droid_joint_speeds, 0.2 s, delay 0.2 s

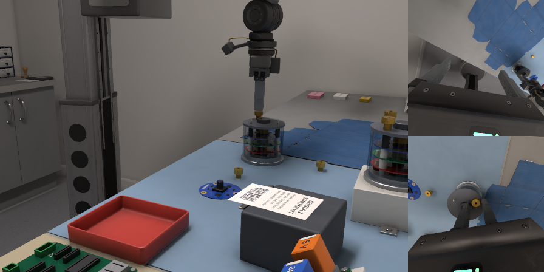R joints 87 42 -109 106 -70 -8 154, 476 -302 951, 0 0 -100, 1 100 0, 28. L joints 122 -4 -128 56 -76 48 146, 626 91 1248, 0 0 -100, 0 -100 0, 110. Torso joints 859. Base. Camera 515 -1281 1130, -17 95 -26, 98 18 1

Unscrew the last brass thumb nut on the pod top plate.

[0.00, 0.00, 0.00, 0.00, 0.00, 0.00, 0.00, 0.75, 0.00, 0.00, 0.00, 0.00, 0.00, 0.00, 0.00, 0.00, 0.000, 0.000, 0.000, 0.00]
